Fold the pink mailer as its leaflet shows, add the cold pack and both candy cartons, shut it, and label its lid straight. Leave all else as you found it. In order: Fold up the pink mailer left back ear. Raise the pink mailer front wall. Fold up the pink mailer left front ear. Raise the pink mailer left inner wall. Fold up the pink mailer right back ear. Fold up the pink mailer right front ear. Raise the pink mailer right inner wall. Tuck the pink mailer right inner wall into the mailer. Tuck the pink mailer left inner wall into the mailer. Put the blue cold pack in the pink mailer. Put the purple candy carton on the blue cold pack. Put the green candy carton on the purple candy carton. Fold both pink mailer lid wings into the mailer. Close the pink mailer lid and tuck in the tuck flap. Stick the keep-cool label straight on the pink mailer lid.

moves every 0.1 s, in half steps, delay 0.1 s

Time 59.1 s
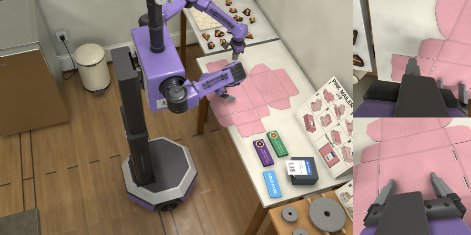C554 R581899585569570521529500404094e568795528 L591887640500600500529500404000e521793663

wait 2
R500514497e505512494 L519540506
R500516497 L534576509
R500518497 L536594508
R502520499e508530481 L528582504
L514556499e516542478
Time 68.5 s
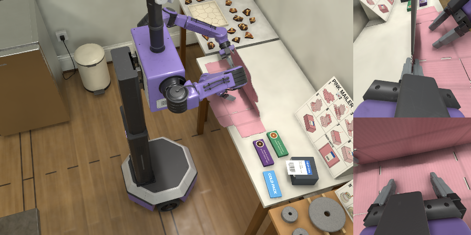C554 R581899585569569521529500404094e569798525 L590888622536550421409536481009e492831671

hold
hold
R500504500 L497506500500502500500
R500506500
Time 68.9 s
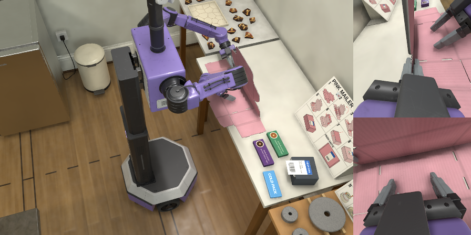C554 R581899585569569521529500404094e569798525 L590888622537549421409535479009e492830671

R500510500
R500512500
R500516500
R500520497
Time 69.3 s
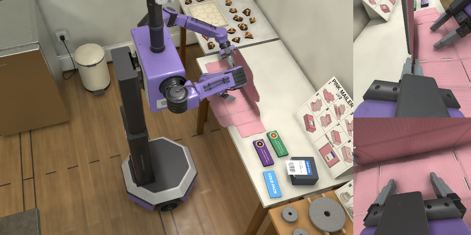C554 R581899585569569521529500404094e569798525 L590888622537549421409535479009e492830671

R500522497
L500504500
hold
hold
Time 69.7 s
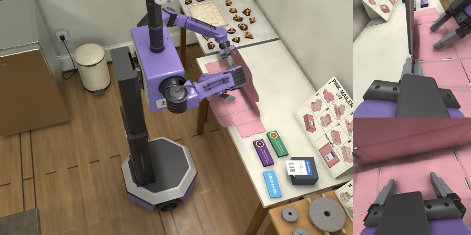C554 R581899585570568522529500404094e569799525 L590888622537549421409535479009e492830671

hold
L500504500499502506510
L496506498497502512500
L492508496498504511500
